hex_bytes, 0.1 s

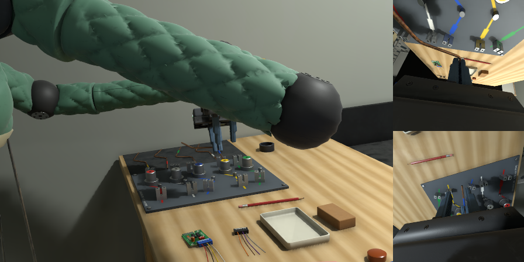R 49 340 1221, 0 100 0, -98 0 -20, 30. L 29 392 1306, 7 82 -57, 99 0 12, 3. Camera 1308, -2 25 97, 100 8 0

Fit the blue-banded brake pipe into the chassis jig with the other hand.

8C882078D8008007FFB9A8497D18338697FE89BFF2
